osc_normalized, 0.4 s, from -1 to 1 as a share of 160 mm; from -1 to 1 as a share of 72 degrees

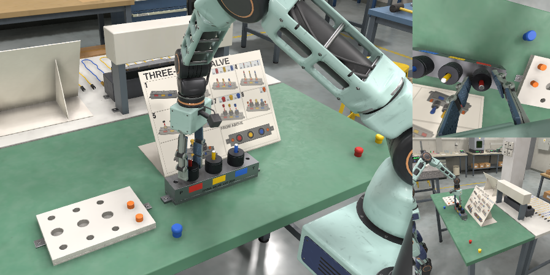R 519 141 86, 0 1 -100, -46 89 0, 55. Base. Camera -267 583 695, 74 -46 -50, -52 -86 2

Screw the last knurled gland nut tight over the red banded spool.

[0.001, 0.005, 0.001, -0.007, 0.001, 0.667, 0.20, 0.000, 0.000, 0.000]
